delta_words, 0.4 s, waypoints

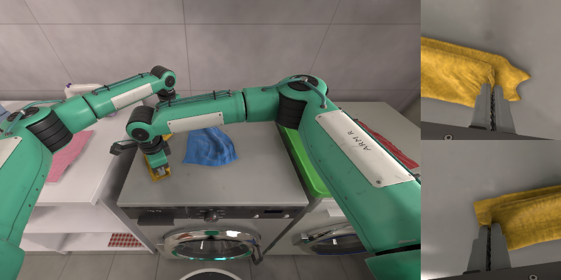R -167 483 333, 0 100 1, -48 -1 88, 2. L -166 482 585, 1 100 0, 43 -1 90, 3. Base. Head 0 45. Camera 510, 0 71 70, 100 0 0

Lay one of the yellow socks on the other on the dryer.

R right 2 away 1 tipaway 0 close 2 L right 1 near 1 tipaway 0 close 3 B500500500
